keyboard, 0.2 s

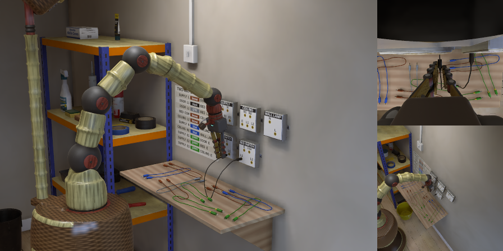R 149 681 2218, 16 98 11, 58 -1 -81, 11. Base. Camera 854, 0 24 97, 100 0 0

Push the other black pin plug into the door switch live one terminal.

> d3 w2 x11
